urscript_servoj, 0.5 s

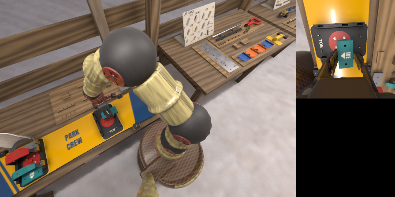R joints -25 2 36 108 -1 33 -59, 439 191 100, 2 0 -100, 100 -9 2, 55. Torso joints 220. Base. Camera 28 155 865, 38 -28 -88, -59 -81 0
servoj([-0.4415, 0.0326, 0.6237, 1.8900, -0.0188, 0.5782, -1.0256])
rq_move(150)
set_torso([0.220])
set_base([0.000, 0.000, 0.0000])

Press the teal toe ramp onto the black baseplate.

servoj([-0.6496, -0.0731, 0.6682, 2.0337, -0.0091, 0.5017, -0.8342])
rq_move(167)
set_base([0.000, 0.000, -0.0001])
